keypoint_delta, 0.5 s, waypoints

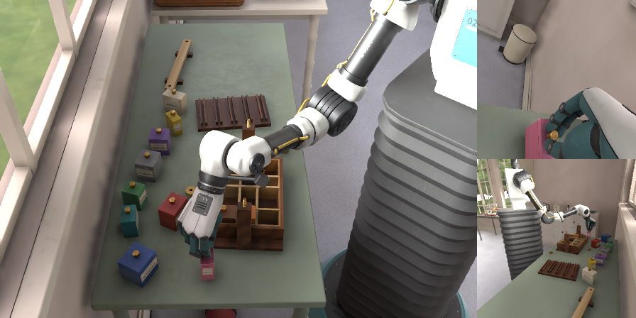R -68 932 676, -1 100 -4, -42 -4 -91, 7, tips 15 35 124, 24 56 126, 6 57 125, -10 40 61, -21 40 56. Base. Camera 1030, 0 70 71, 100 0 0

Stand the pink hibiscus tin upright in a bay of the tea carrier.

R505426543492499494512500503t501508498i499495498m500497499r500500498l500501497 B500500500
